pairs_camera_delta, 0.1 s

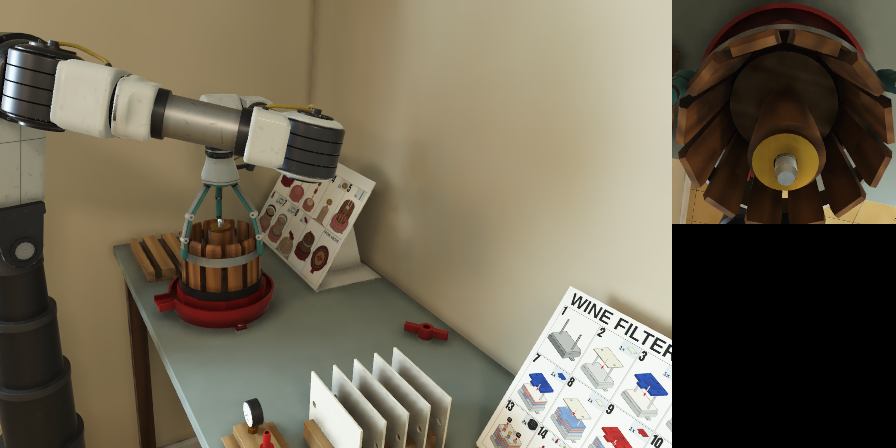R -254 45 1268, -5 93 37, 25 37 -90, 168, tips 0 -89 200, 78 46 200, -80 47 199. Base. Camera 674, 6 -93 -37

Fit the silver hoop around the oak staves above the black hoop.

position x=+0 y=-1 z=+0 rotation rx=-0.2 ry=+0.0 rz=+0.0 grip=-15 thumb thumb_x=+0 thumb_y=+19 thumb_z=+4 index index_x=-27 index_y=-16 index_z=+6 middle middle_x=+27 middle_y=-17 middle_z=+6
